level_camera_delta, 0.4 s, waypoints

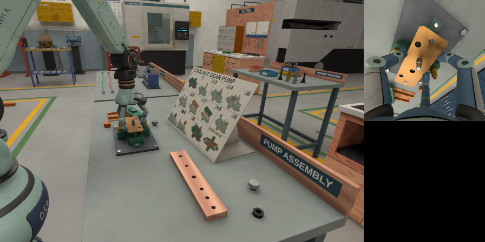R -196 336 766, 1 100 0, -94 1 -34, 64, tips 0 -47 147, 29 22 146, -29 22 145. Base. Camera 409, 1 38 92, 100 -2 0

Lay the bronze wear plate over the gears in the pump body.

R500505500500500500485t500515498i497490499m503490498 B500500500
